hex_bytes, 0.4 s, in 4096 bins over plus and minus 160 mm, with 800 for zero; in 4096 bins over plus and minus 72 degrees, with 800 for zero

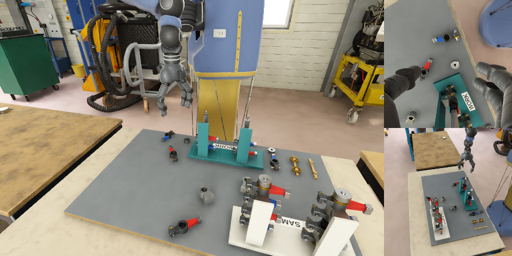R -73 341 748, 0 100 0, 70 0 71, 91, tips 0 -58 177, 15 56 178, -15 56 178. Base. Camera 525, -1 51 86, 100 1 0

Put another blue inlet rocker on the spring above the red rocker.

AA8796C057F57F656F659800800800800800800800800800800800800
